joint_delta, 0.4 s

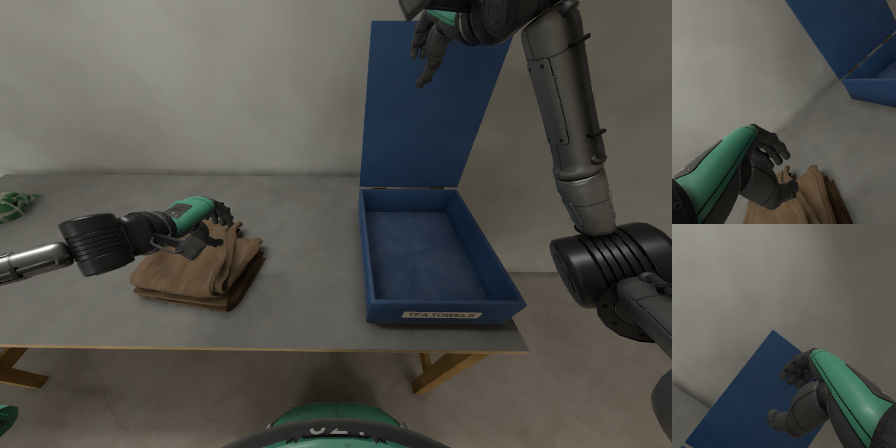R joints 65 28 -27 109 22 -83 32, 605 -154 490, 59 4 -81, 81 4 59, 45, tips 15 17 124, 21 77 125, 4 77 125, -12 78 122, -28 80 110. L joints 51 91 -65 137 26 -40 67, 446 253 213, 33 -6 -94, -93 16 -34, 30, tips 15 -24 124, 21 -69 125, 4 -69 125, -13 -69 122, -28 -72 109. Torso joints 318. Base. Head 0 42. Camera 108 0 577, 70 0 -71, 0 -100 0

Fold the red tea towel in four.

R367595560647565476517501t500500500i500500500r500500500l500500500 L500500500500500499500499t500500500i500499500m500500500r500500500l501499500 B500500500 E499500
